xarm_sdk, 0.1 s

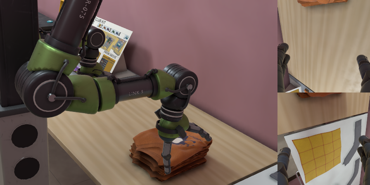R 302 -228 203, 52 0 -85, 85 0 52, 126, tips 0 -75 146, 12 74 147, -12 74 147. L 274 232 202, 53 1 -85, -85 -3 -53, 126, tips 0 75 145, 12 -74 147, -12 -74 147. Base. Camera -319 -920 770, 50 77 -39, 85 -52 6
right.set_servo_cartesian([302.5, -227.7, 202.7, 148.4, -0.2, 90.2])
right.set_gripper_position(850)
right.move_thumb(0.0, -75.1, 145.9)
right.move_index(11.5, 74.0, 146.7)
right.move_middle(-11.5, 73.8, 146.7)
left.set_servo_cartesian([274.2, 231.8, 202.0, -148.2, -0.1, -88.3])
left.set_gripper_position(850)
left.move_thumb(0.0, 74.7, 145.5)
left.move_index(11.5, -74.4, 147.0)
left.move_middle(-11.5, -74.0, 146.7)
base.move(0.0, 0.0, 0.0)

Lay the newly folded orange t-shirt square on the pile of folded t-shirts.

finish()
